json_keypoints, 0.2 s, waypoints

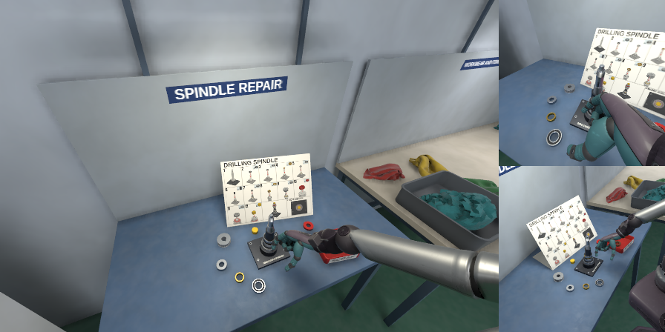R 403 85 127, -29 49 -82, 86 51 0, 45, tips 15 5 124, 15 88 126, 6 44 74, -10 41 66, -22 40 59. Base. Camera 28 160 765, 81 7 -58, 8 -100 0
{"arm": {"points": [437.8, 25.4, 225.4, 374.4, 67.8, 127.2, 430.6, 101.4, 127.2], "thumb": [14.8, 5.3, 124.5], "index": [14.9, 87.8, 125.6], "middle": [6.2, 43.7, 73.8], "ring": [-9.9, 40.6, 65.7], "little": [-21.9, 39.7, 59.1]}, "base": [0.0, 0.0, 0.000]}

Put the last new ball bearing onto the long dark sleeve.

{"arm": {"points": [412.9, 62.2, 181.0, 347.4, 101.5, 82.8, 402.0, 137.8, 82.8], "thumb": [14.7, 5.4, 124.5], "index": [15.0, 88.1, 124.9], "middle": [6.2, 43.7, 73.9], "ring": [-9.9, 40.1, 65.7], "little": [-20.8, 38.7, 59.9]}, "base": [-0.1, 0.1, 0.000]}
